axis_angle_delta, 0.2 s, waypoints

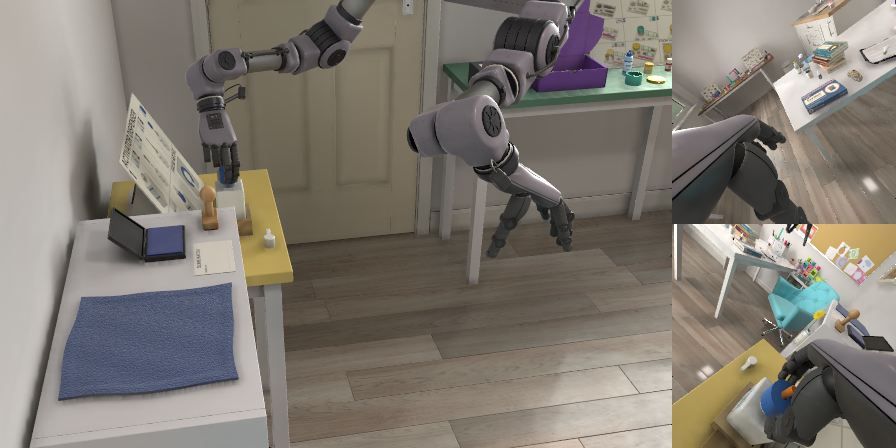R 487 -392 890, 0 -1 -100, 48 88 -1, 50, tips 15 14 124, 23 79 125, 5 79 126, -11 40 66, -27 37 59. L 589 424 1050, 3 1 -100, 84 -55 2, 96, tips 15 12 123, 26 -105 124, 5 -106 125, -16 -106 122, -40 -102 103. Base. Camera 1532 889 1649, -65 -59 -48, -67 74 -1

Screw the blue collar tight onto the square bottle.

right position: 0.0 0.0 0.1; rotation: 0.02 0.01 1.00 27.5; gripper: 4.7; thumb: 0.0 0.2 0.0; index: 0.0 -0.2 0.0; middle: 0.0 -0.2 0.0; ring: 0.0 0.0 0.0; little: 0.0 0.0 0.0
left position: 0.0 0.0 0.0
base: 0.0 0.0 0.0
